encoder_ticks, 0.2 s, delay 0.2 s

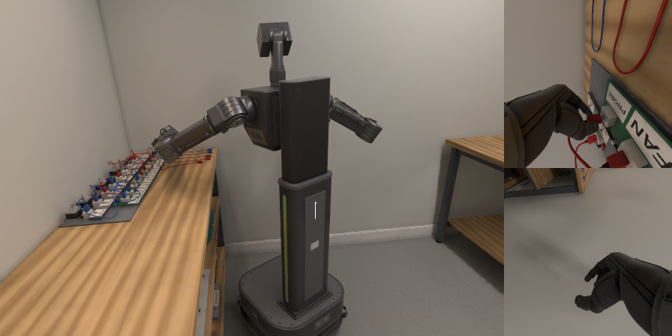R joints -49 38 61 133 68 -48 -58, 345 -497 137, 51 -52 -68, 78 61 12, 17, tips 13 19 104, 13 60 105, 5 36 62, -8 34 55, -18 33 50. L joints 47 47 -50 83 15 -52 -3, 670 377 57, 36 66 -66, -88 47 -1, 3, tips 14 -28 104, 13 -51 105, 5 -37 56, -8 -35 50, -18 -34 45. Torso joints 686. Base. Camera -917 776 526, 78 -51 -36, -56 -83 -6
1494,2475,2743,3562,2822,1497,1389,17,13,19,104,13,60,105,5,36,62,-8,34,55,-18,33,50,2588,2578,1477,2989,2222,1455,2011,3,14,-28,104,13,-51,105,5,-37,56,-8,-35,50,-18,-34,45,686,0,0,2048

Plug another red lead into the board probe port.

1494,2475,2742,3562,2822,1497,1389,16,13,19,104,13,60,105,5,36,62,-8,34,55,-17,33,49,2586,2584,1475,2988,2234,1472,1997,0,14,-35,102,14,-44,103,5,-37,55,-8,-35,50,-18,-34,45,686,0,0,2048
